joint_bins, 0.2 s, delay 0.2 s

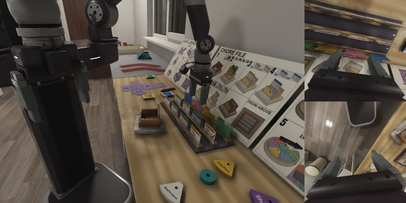R joints -11 7 25 126 0 22 11, 322 -137 979, 0 0 -100, 0 100 0, 94. L joints 26 45 24 90 0 21 27, 421 369 841, 0 0 -100, -81 59 0, 80. Torso joints 745. Base. Camera 665 -261 1140, -55 71 -44, 79 62 0

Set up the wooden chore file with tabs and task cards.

128 128 128 128 128 128 128 255 128 131 128 126 128 127 128 217 128 128 128 128
